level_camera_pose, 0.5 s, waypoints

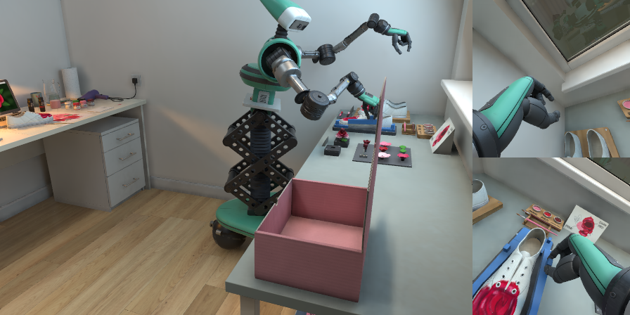R 644 442 1795, 13 97 19, 92 -5 -38, 3, tips 15 34 124, 16 59 125, 7 45 63, -10 43 56, -22 42 50. L 859 154 2028, 35 94 -3, -93 35 11, 13, tips 15 -27 124, 15 -67 125, 6 -43 74, -10 -40 66, -21 -39 60. Base. Camera 519, -1 34 94, 100 2 0
R661611699513597519592495462003t500500500i500500500m500500500r500500500l500500500 L715539757535594497407535511013t500500500i500500500m500500500r500500500l500500500 B500500500

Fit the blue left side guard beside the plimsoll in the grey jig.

R662611699515597518592493462000t503526489i505473487 L715538757535594497407535511014m500500499l499500500
